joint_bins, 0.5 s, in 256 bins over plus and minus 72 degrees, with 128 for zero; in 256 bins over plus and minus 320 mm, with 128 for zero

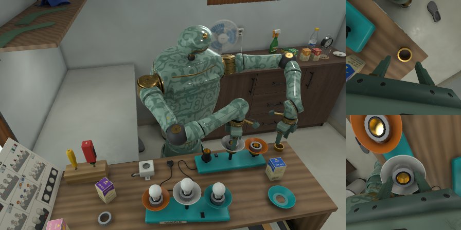R joints 86 6 -76 97 -151 132 164, 429 32 144, 0 -1 -100, 82 -58 0, 56. L joints 116 57 -124 104 -108 79 -149, 485 322 77, 1 -2 -100, -17 99 -2, 66. Torso joints 278. Base. Camera 1027 -581 949, -71 35 -61, 47 88 -3

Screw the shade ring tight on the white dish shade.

140 130 115 128 152 107 39 144 128 128 128 128 128 128 128 153 128 128 128 128
